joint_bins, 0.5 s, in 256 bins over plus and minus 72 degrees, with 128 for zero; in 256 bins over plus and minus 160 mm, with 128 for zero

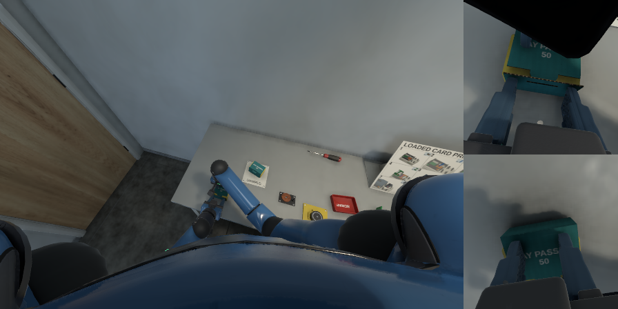R joints -34 8 89 0 -97 57, 418 15 57, 1 0 -100, -39 -92 0, 38. L joints -42 -29 108 -26 -35 35, 353 42 46, 69 -29 -67, -38 -92 0, 50. Torso joints 765. Base. Camera 99 -7 878, 54 -5 -84, -10 -100 0

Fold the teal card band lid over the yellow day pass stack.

128 128 129 128 128 128 104 124 124 129 122 129 136 135 128 128 128 128
